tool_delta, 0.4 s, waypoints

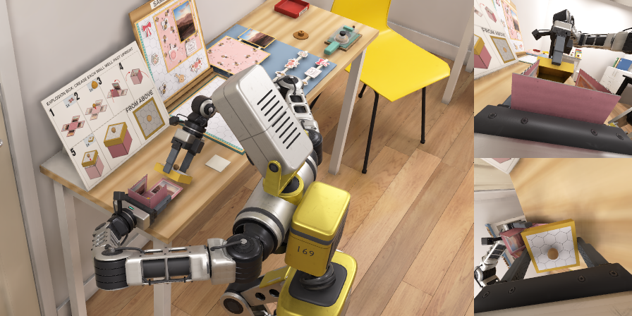R -83 1407 1524, -37 73 -57, 41 68 61, 86. L -133 1424 1443, 55 0 84, 84 0 -55, 79. Base. Camera 2270, 5 66 75, 100 -7 0

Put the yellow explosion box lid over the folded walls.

R498493505504501499498 L500500500500500500499
